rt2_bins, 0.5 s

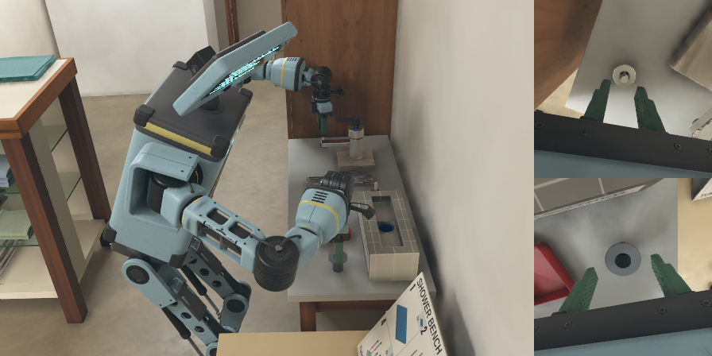R 462 -118 77, 0 0 -100, 14 -99 0, 74. L 355 589 80, 0 0 -100, 39 -92 0, 34. Base. Camera 545 -1333 1087, -18 83 -53, 98 17 -7

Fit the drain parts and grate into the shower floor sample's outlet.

0 129 128 113 128 128 128 83 128 128 128 128 128 128 176 128 128 128
